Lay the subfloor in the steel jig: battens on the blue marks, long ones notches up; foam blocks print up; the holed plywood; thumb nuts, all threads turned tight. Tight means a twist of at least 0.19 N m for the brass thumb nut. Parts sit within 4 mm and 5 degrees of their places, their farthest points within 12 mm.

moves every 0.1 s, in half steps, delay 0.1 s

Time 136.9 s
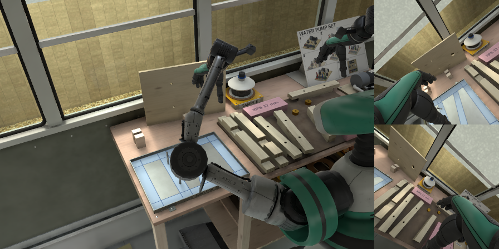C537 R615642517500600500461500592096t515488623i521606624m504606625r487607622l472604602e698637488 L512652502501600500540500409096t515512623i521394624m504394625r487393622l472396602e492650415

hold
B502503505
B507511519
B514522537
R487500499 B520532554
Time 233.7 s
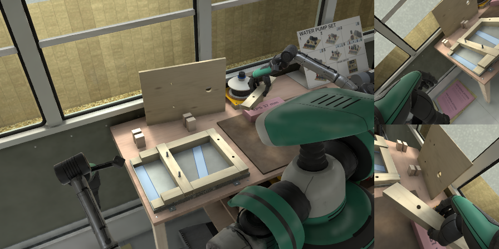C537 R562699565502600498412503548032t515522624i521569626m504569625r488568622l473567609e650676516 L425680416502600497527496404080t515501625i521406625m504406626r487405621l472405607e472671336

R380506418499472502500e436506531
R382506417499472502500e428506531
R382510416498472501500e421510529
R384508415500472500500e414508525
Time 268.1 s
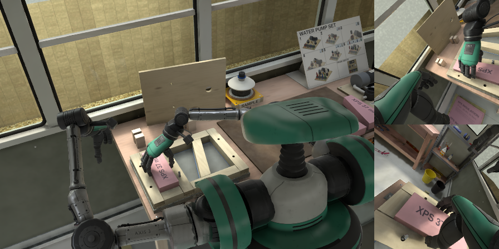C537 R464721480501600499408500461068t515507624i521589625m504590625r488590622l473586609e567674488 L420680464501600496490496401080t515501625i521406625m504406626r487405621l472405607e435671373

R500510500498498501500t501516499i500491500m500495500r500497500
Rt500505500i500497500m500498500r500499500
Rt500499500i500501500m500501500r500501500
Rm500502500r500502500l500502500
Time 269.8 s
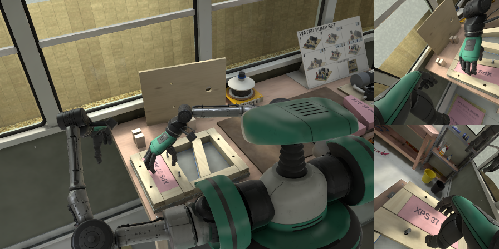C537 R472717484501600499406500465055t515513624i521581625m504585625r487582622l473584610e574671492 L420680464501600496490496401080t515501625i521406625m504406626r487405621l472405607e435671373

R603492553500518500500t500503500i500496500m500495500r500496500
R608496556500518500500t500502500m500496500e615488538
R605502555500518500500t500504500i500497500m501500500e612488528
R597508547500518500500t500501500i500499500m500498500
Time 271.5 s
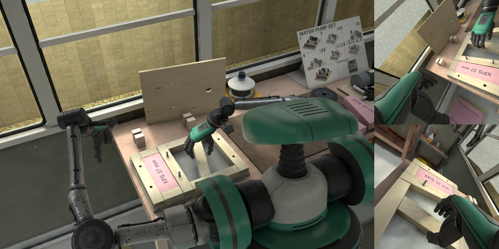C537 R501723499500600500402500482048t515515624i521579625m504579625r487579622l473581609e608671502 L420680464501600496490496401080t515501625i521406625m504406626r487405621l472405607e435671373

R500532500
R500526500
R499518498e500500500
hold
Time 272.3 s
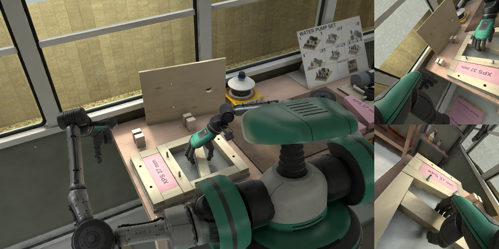C537 R502728499500600500402500482043t515518624i521576625m504576625r487576622l473577609e608673502 L420680464501600496490496401080t515501625i521406625m504406626r487405621l472405607e435671373

Rt500503500i500498500m500499500r500494500l500495500
Rt500509498i500496499m500498499r500495500l500496500
Rt501516496i500494498m500499499
Rt501519495i499491498m500495499r500497499
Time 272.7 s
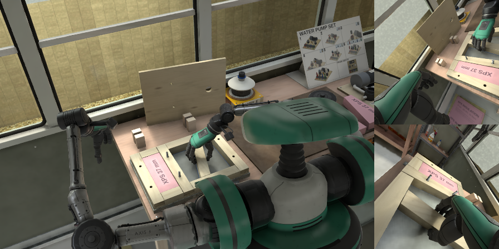C537 R502729499500600500402500482034t515523624i521572625m504573625r487571622l472572609e608673502 L420680464501600496490496401080t515501625i521406625m504406626r487405621l472405607e435671373

Rt501517496i499491498r500496499
Rt501517496i499489498m500495499l500498500
Ri500489498
hold
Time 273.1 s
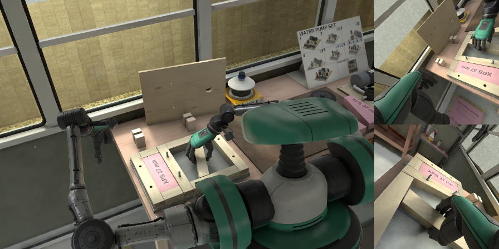C537 R502729499500600500402500482033t516524624i521572625m504572625r487570622l472570609e608673502 L420680464501600496490496401080t515501625i521406625m504406626r487405621l472405607e435671373

Rt500518496
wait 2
R498498499501498502500
R498498499501496502500
R499498498501494502500
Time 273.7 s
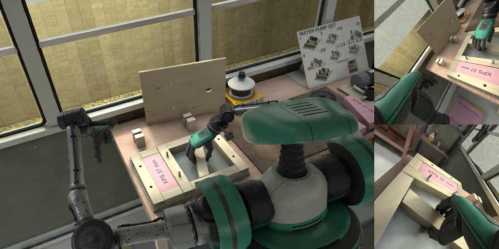C537 R501728499499600500402499481033t516524624i521572625m504572625r487570622l472570609e608673502 L420680464501600496490496401080t515501625i521406625m504406626r487405621l472405607e435671373

hold
R500498500t499514497i500492499m500497500
Rt500505499i500497500m500499500r500499500
Rt500499500i500501500m500501500r500501500l500501500
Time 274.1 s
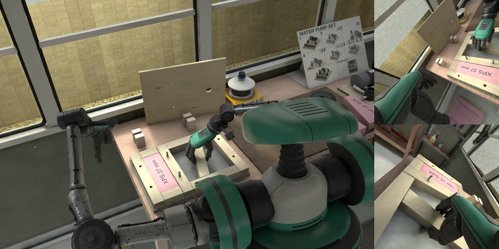C537 R501728499499600500402499479034t516523624i521572626m504572625r487570622l472570609e608674502 L420680464501600496490496401080t515501625i521406625m504406626r487405621l472405607e435671373

Rt500499500i500501500r500502500l500502500
Rt500498500i500502500m500502500r500502500l500503500
Rt500498500i500502500m500503500r500503500l500503500
Rt500498500i500503500l500503500
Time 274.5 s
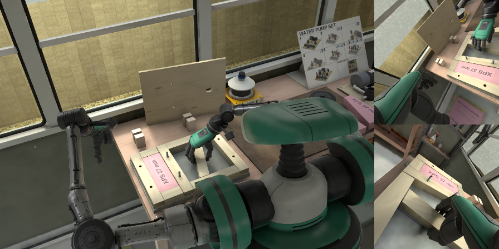C537 R501728499499600500402499479038t516521624i521575626m504574625r487573622l472572609e608674502 L420680464501600496490496401080t515501625i521406625m504406626r487405621l472405607e435671373

Rt500497500i500501500m500501500r500504500l500503500
Rt499498500l500505500
Rt499498500
R502496499
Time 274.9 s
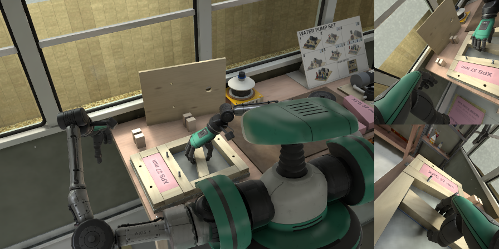C537 R501728499499600500402499479042t515518624i521576626m504575625r487577622l472578609e608674502 L420680464501600496490496401080t515501625i521406625m504406626r487405621l472405607e435671373

R502470499m500501500
R500448500
R500454500
R499480498
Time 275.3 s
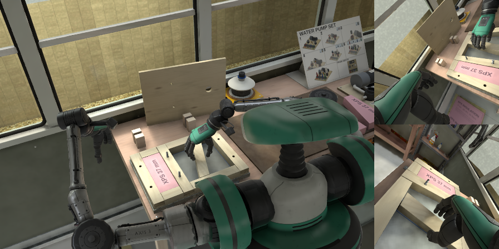C537 R501721499499600501402499479043t515518624i521576626m504576625r487577622l472578609e608671502 L420680464501600496490496401080t515501625i521406625m504406626r487405621l472405607e435671373

hold
hold
hold
R519494509t500495500i500505500m500505500r501505500l500505500
R542490521t500489500i500511500m500511500r501511500l500511500
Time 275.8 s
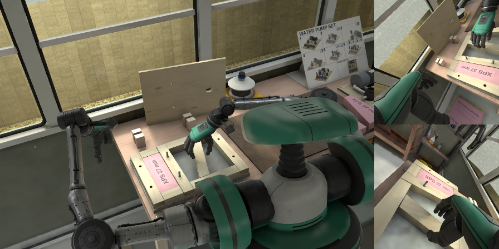C537 R501721499499600500402499479043t515518624i521576626m504576625r487577622l472578609e609671502 L420680464501600496490496401080t515501625i521406625m504406626r487405621l472405607e435671373

R573486537t500484500i500516500m501515500r500515500l500514499e568498497
R599488546t500482500i500517500m501517500r500517500l500514497e587498491
R619490557498502501500t500487500i500512500m500513500r500512499l500509496e601504483
R626494561m500507500l500506497e603510476
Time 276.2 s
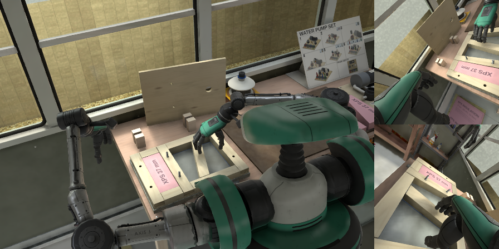C537 R517719507499600501402499479080t515500625i521595626m504594625r487595622l472595607e625671500 L420680465501600496490496401080t515501625i521406625m504406626r487405621l472405607e435671373

R630496562e601510469
R632498560499500498500r500501500
R632496560
R633500557499502498500
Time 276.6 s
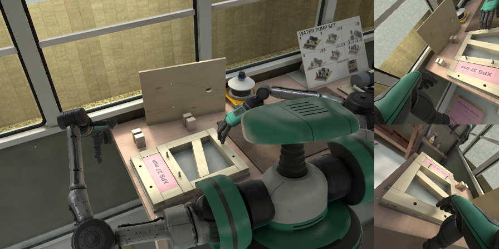C537 R546718520499600500402499480088t515495625i521598626m504598625r488599621l473596606e645674493 L420680464501600496490496401080t515501625i521406625m504406626r487405621l472405607e435671373

R635498555e569502457
R636498552e564498454
R635496550
R637496548
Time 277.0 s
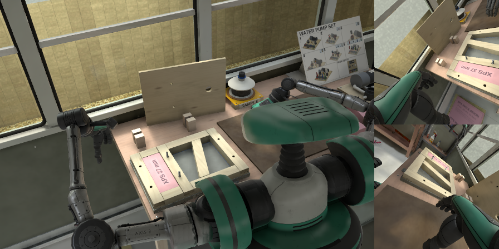C537 R570718530499600500402499481088t515495625i521598626m504598625r488599621l473596606e658674484 L420680464501600496490496401080t515501625i521406625m504406626r487405621l472405607e435671373

R638498543499502498500
R638498539
R640498537
R639498535
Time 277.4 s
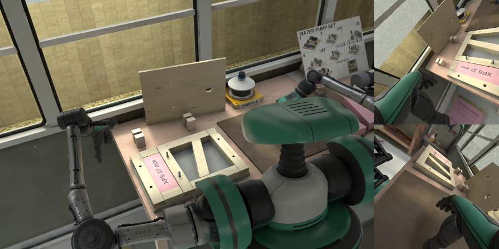C537 R601717539499600500402499482088t515495625i521598626m504598625r488599621l473596606e666675477 L420680464501600496490496401080t515501625i521406625m504406626r487405621l472405607e435671373

R640498530502502499500
R641498528e515490485
R643498525501502498500
R640498524
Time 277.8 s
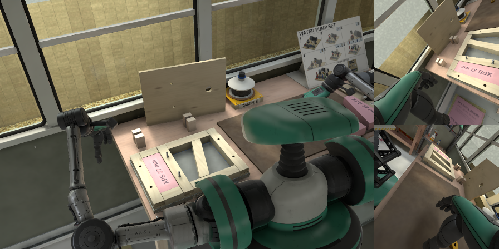C537 R629717545499600500401499483088t515495625i521598626m504598625r488599621l473596606e669674473 L420680464501600496490496401080t515501625i521406625m504406626r487405621l472405607e435671373

R635500519
R623502516
R596502514
R565502510
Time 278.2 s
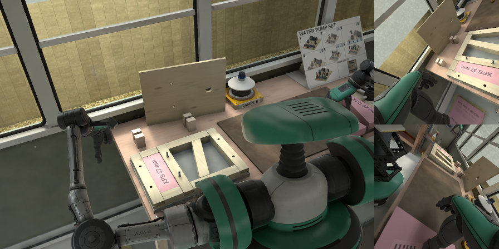C537 R654717548499600500401499483088t515495625i521598626m504598625r488599621l473596606e666674476 L420680464501600496490496401080t515501625i521406625m504406626r487405621l472405607e435671373

R533500507
R511500503
R500500500499502498500
hold
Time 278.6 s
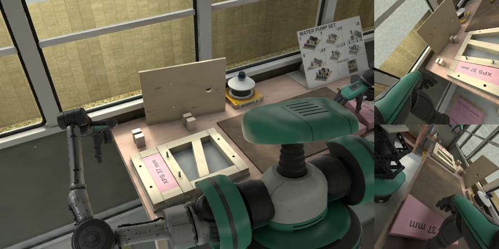C537 R658717549500600500401500483088t515495625i521598626m504598625r488599621l473596606e665674478 L420680464501600496490496401080t515501625i521406625m504406626r487405621l472405607e435671373

hold
hold
hold
R498508501
R500516500
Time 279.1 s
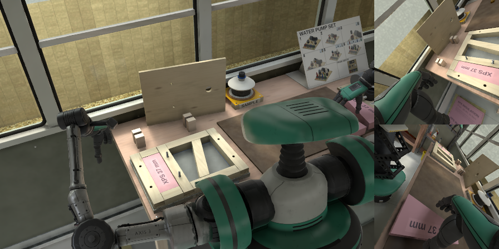C537 R658717549500600500401500484088t515495625i521598626m504598625r488599621l473596606e665674477 L420680464501600496490496401080t515501625i521406625m504406626r487405621l472405607e435671373

R500528500
R500532500
R499530498
R499520498t500502500i500499500m500497500r500497500l499497502
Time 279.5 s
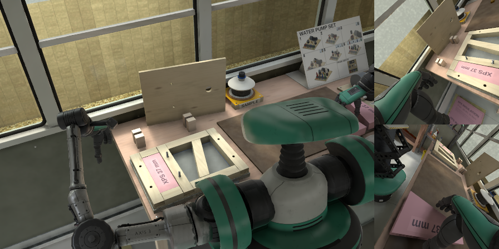C537 R658724549500600500401500484088t515495625i521598626m504598625r488599621l473596607e665676477 L420680465501600496490496401080t515501625i521406625m504406626r487405621l472405607e435671373

R500510500t500504500i500496500m500495500r500494500l500495502
Rt500504500l500495502
R500500500t500504500i500497500m500495500r500494500l500496501
Rt500504500i500497500m500495500r500494500l500493501
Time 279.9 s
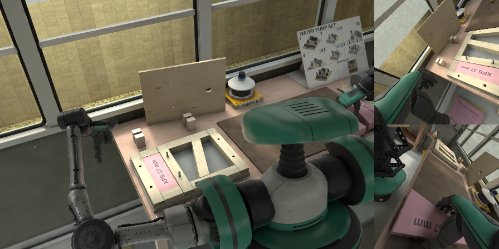C537 R658725549500600500401500484078t515500625i521594626m504592625r488592621l473589609e665676477 L420680464501600496490496401080t515501625i521406625m504406626r487405621l472405607e435671373

Rt500504500i500497500m500495500r500495500
Rt500499500i500497500m500499500r500499500l500495500
Ri500497500m500501500l500496500
Rt499499500i500497500l500496500
Ri500497500l500495500
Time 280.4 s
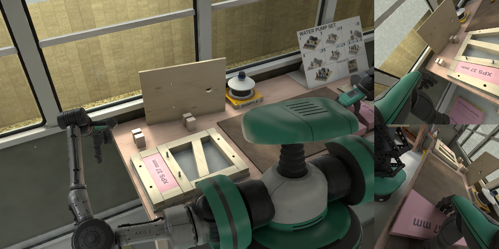C537 R658725549500600500401500484077t515499624i521590626m504591625r488590621l473581609e665676477 L420680464501600496490496401080t515501625i521406625m504406626r487405621l472405607e435671373

Rt500504501i500500499m500499500r500499500l500507500
Rt501513501i500496500m500496500r500498500
Rt501521500i500492500m500494499r500497500
Rt501521500i500490501r500496500
R498498499i500488500m500493499l500498500
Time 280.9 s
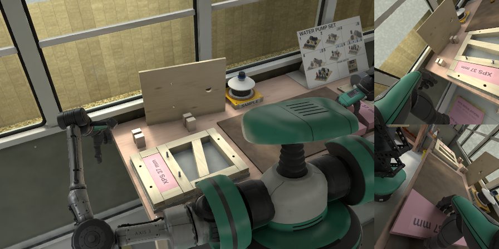C537 R658725549500600500401500484073t516503625i521590625m504590625r488590621l473589609e665676477 L420680464501600496490496401080t515501625i521406625m504406626r487405621l472405607e435671373

R491488498t500519499i500487500
R479476498r500496500
R450466494t499520499
R420460490499500502500
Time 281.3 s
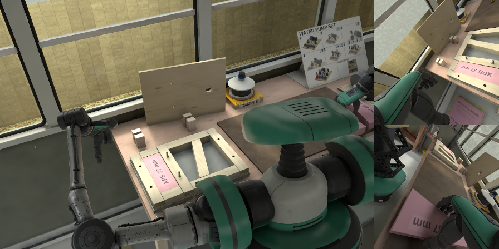C537 R655722549500600500401500484072t516502625i521589625m504589625r487589621l473586609e667676475 L420680464501600496490496401080t515501625i521406625m504406626r487405621l472405607e435671373

R391462484
R376466482499500502500e509490489
R364476477497500503500
R360482476497500505500
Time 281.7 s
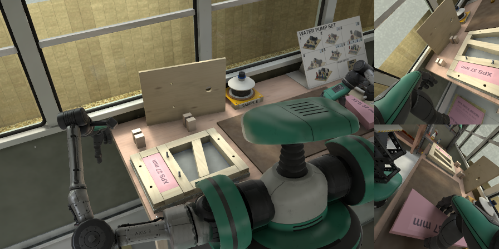C537 R630714545499600499401499484072t516502624i521589625m504589625r487589621l473586609e668674473 L420680464501600496490496401080t515501625i521406625m504406626r487405621l472405607e435671373

R359490472
R360492470499500504500
R361492465497500505500
R362492461e477494528
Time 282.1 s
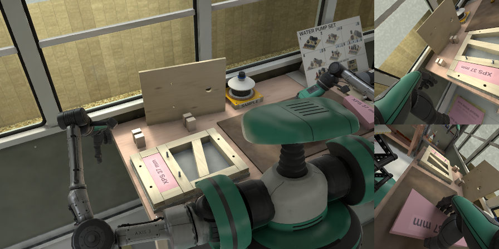C537 R602713539497600498401497484072t516502624i521589625m504589625r487589621l473586609e666675476 L420680464501600496490496401080t515501625i521406625m504406626r487405621l472405607e435671373

R362492457e475492528
R364492454499502504500e470494532
R365494450e462498536
R366494447497500505500e455496540
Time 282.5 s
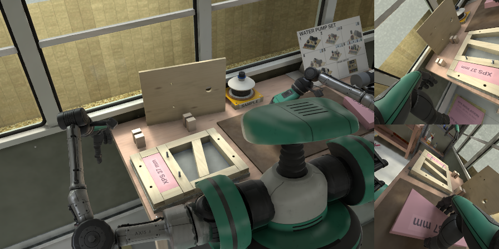C537 R574711530495600497401495485072t516502624i521589625m504589625r487589621l473586609e660673482 L420680465501600496490496401080t515501625i521406625m504406626r487405621l472405607e435671373

R367494445e450494542
R369494442e442492544
R368492440499500502500e434490544
R371494437499500504500e429490541
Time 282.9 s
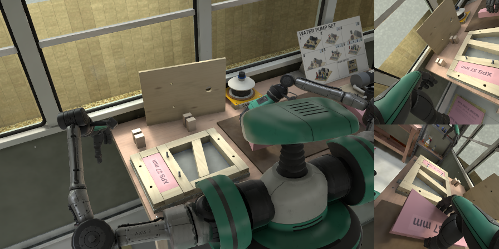C537 R548710518494600496401493485072t516502624i521589625m504589625r487589621l473586609e648672491 L420680465501600496490496401080t515501625i521406625m504406626r487405621l472405607e435671373

R374496439499500504500e422488539
R378498439e416484535
R393506446
R412508457
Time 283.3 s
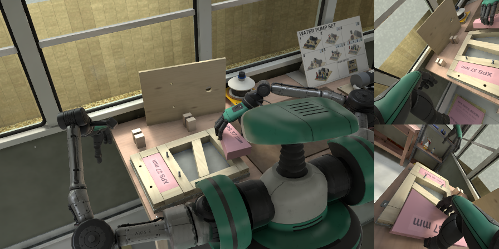C537 R526709507492600495402492484072t516502624i521589625m504589625r487589621l473586609e632669498 L420680464501600496490496401080t515501625i521406625m504406626r487405621l472405607e435671373

R444516472499502502500
R471514486
R491508496
R498502499
